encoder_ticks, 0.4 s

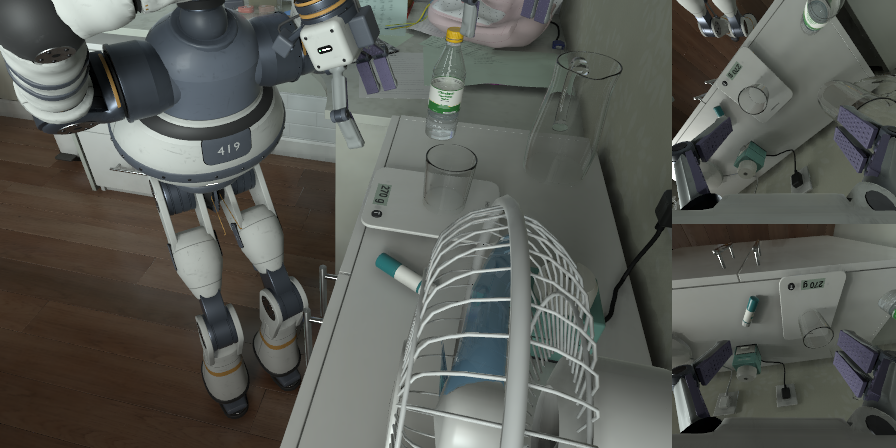R joints 152 6 93 91 -63 -76 48, 352 117 1016, 21 33 -92, -66 74 12, 120. L joints 170 -23 -77 86 39 -104 -63, 336 352 1087, 0 0 -100, 0 100 0, 120. Torso joints 374. Camera 848 -236 1348, -65 39 -65, 52 86 0
3773,2116,3109,3080,1331,1182,2599,120,3977,1788,1174,3022,2495,862,1329,120,374

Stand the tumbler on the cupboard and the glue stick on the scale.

3699,2075,3098,3117,1209,1332,2498,120,3978,1789,1173,3020,2494,860,1329,120,373
